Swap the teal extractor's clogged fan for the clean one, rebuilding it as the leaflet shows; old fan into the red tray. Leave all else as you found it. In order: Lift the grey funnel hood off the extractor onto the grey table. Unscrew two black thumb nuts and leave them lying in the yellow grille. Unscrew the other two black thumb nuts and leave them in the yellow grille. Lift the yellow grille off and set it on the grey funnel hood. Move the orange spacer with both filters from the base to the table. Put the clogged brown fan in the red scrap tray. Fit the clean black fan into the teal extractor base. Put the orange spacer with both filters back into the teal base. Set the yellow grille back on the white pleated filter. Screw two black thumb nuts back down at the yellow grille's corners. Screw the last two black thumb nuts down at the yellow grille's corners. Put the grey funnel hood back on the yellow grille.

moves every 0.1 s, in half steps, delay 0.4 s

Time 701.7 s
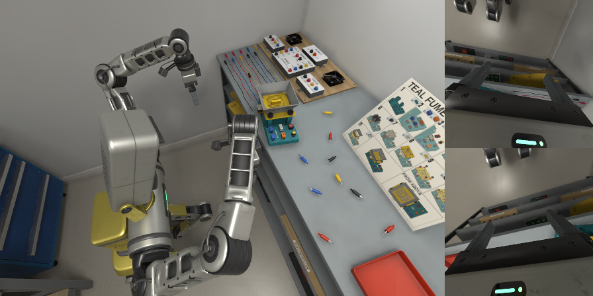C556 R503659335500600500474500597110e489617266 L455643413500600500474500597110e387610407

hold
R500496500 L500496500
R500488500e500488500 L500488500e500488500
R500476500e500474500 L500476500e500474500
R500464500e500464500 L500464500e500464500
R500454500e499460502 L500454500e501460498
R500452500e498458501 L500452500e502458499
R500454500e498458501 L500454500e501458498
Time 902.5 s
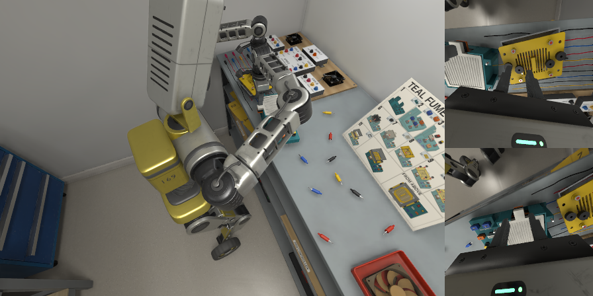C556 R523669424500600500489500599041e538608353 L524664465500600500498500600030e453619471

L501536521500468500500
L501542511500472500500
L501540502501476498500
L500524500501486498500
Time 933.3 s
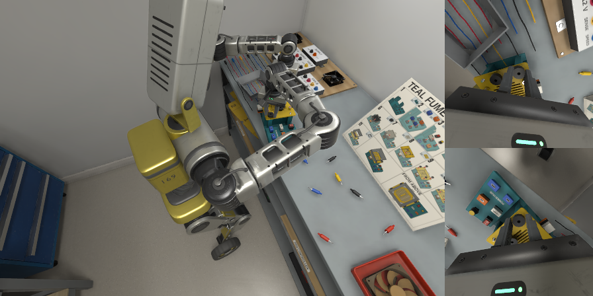C556 R534674406500600500407500537030e552614336 L551674446500600500593500463023e480623458

R500500500500390500500 L500500500500390500500e502498501
R500500500500390500500 L502498501500390500500
R500500500500406500470 L500498500500406500470
R502500501500482500500 L500502500500484500500
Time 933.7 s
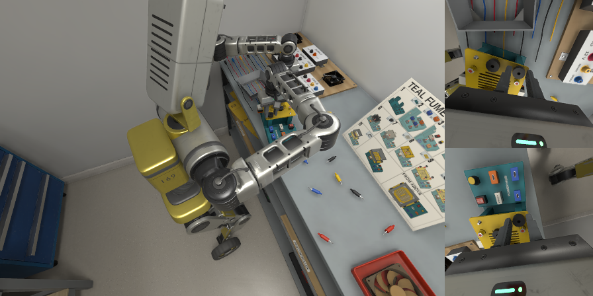C556 R534674406500600500409500459030e552615336 L551674446500600500591500541030e480624458

R500500500500566500500e500504500 L500502500500566500500e500494500
R500500500500604500500e498488499 L500502500500602500500
R500500500500610500500 L500502500500610500500
R500500500500610500500 L500502500500610500500
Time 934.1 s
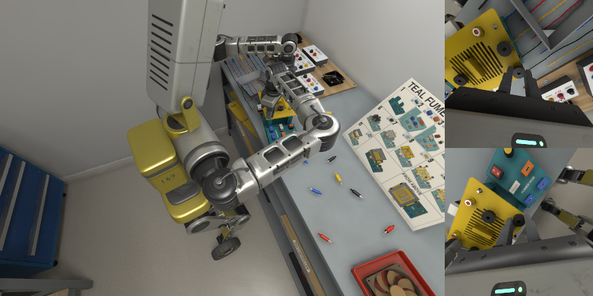C556 R534674406500600500443500418024e552617336 L551674446500600500557500582024e480624458

R500500500500610500500 L500502500500610500500
R500500500500610500500e498488499 L500502500500610500500e501496502
R500500500500602500500 L500502500500602500500
R500500500500564500500 L500502500500564500500
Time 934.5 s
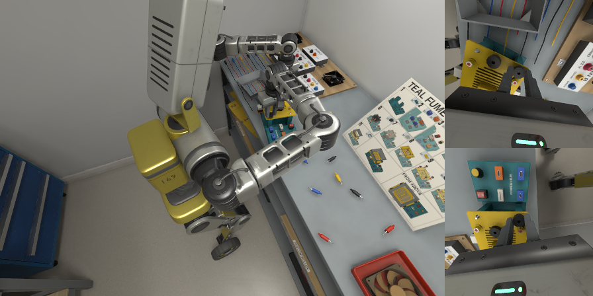C556 R534674406500600500401500484024e552615336 L551674446500600500599500516024e480623458

hold
hold
L500502500500500500500
R500500500500492500510 L500502500500492500510
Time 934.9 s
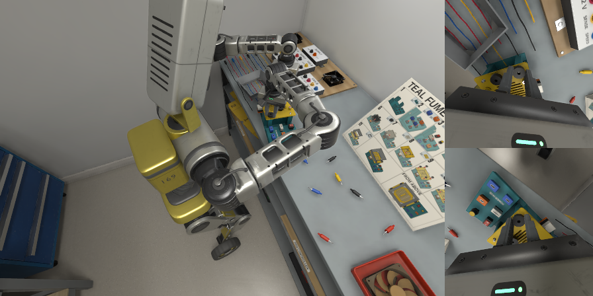C556 R534674406500600500414500551024e552613336 L551674446500600500586500450024e480623458

R500500500500454500506 L500502500500454500506
R500500500500412500500 L500500500500412500500
R500500500500394500500e500504500 L500498500500394500500e501496502
R501500498500390500500 L500500500500392500500
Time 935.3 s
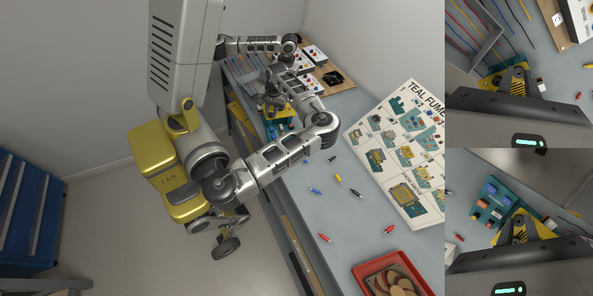C556 R534674406500600500413500550029e552613336 L551674446500600500587500450034e480623458

R500500500500390500500 L500500500500390500500
R500500500500390500500e499504504 L500500500500390500500
R500500500500390500500 L500500500500390500500e500498500
R500500500500406500470 L500498500500406500470
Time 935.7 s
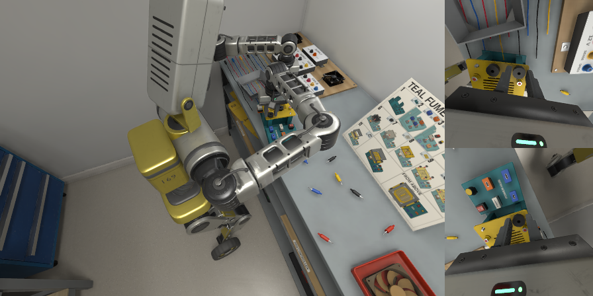C556 R534674406500600500402500478030e552615336 L551674446500600500598500521030e480623458

R500500500500484500500 L500500500500482500500
R500500500500566500500 L500502500500564500500
R500500500500602500500 L500502500500604500500e502498501
R500500500500610500500 L500502500500612500500
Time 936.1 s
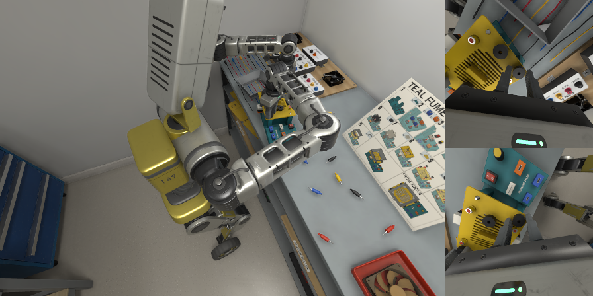C556 R534674406500600500446500416025e552616336 L551674446500600500554500584024e480623458

R500500500500610500500e498490501 L500502500500610500500
R500500500500610500500 L500502500500610500500e500500500
R500500500500610500500 L500502500500610500500
R500500500500594500510 L500502500500594500510
